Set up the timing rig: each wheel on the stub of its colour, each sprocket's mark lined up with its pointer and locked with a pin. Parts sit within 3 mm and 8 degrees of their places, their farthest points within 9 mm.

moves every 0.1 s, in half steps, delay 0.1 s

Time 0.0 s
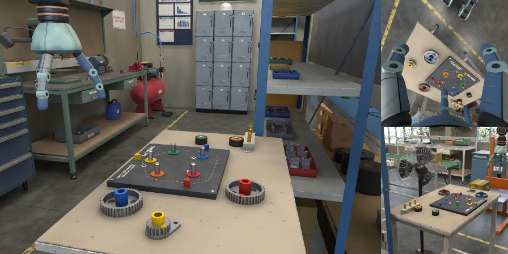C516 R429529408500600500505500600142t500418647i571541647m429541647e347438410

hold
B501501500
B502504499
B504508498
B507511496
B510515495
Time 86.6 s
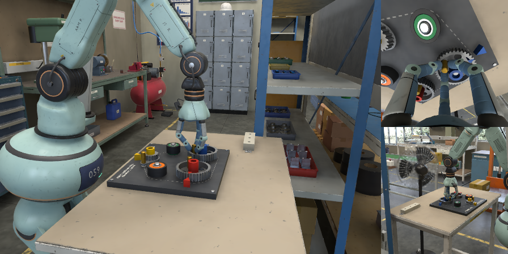C516 R502579466500600499599500511020t500483646i516509646m485509646e445451478

Rt500494501
R500492500t500495501
R500474500t500499500
R498456501t500502500
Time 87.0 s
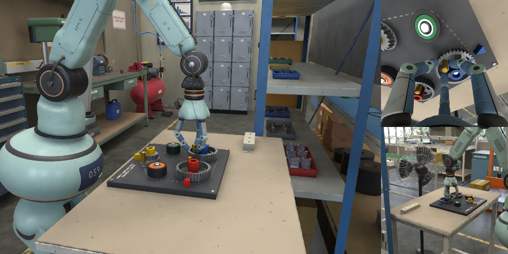C516 R502577466500600499599500511025t500477647i517510646m483510647e445451478

R498442501t500503500
R492430501
R482420504
R468418506
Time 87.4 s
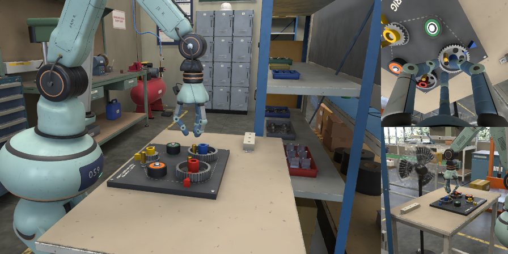C516 R500564467501600499599499511024t500480647i517510646m483510647e436446480

R456422509
R456438509501500502500
R464458508
R477478504
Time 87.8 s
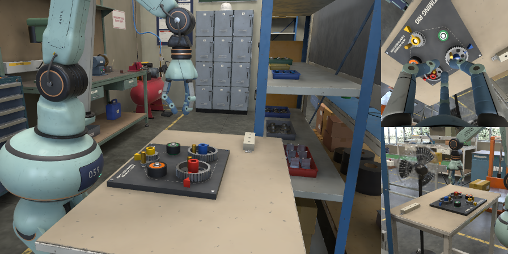C516 R491548469501600499599499511023t500480647i517510646m483510647e418440483

R490490502
hold
hold
hold
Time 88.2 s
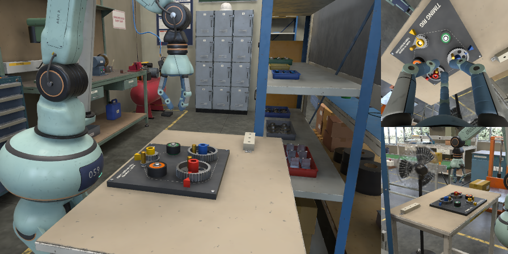C516 R489546469500600500599500511023t500480647i517510646m483510647e416439484

hold
hold
hold
hold
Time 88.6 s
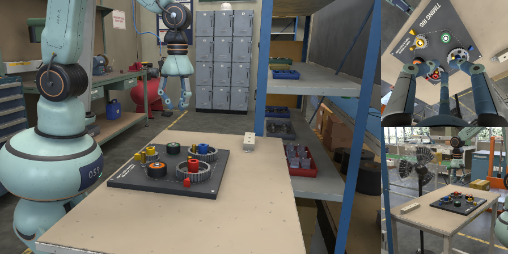C516 R489546469500600500599500511023t500480647i517510646m483510647e416439484

hold
hold
hold
hold
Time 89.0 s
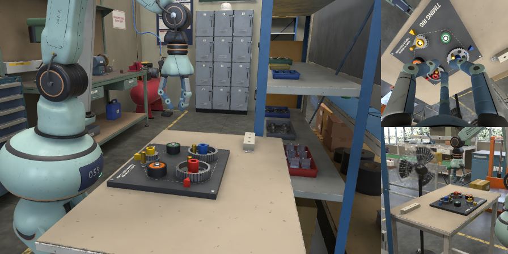C516 R489546469500600500599500511023t500480647i517510646m483510647e416439484

done
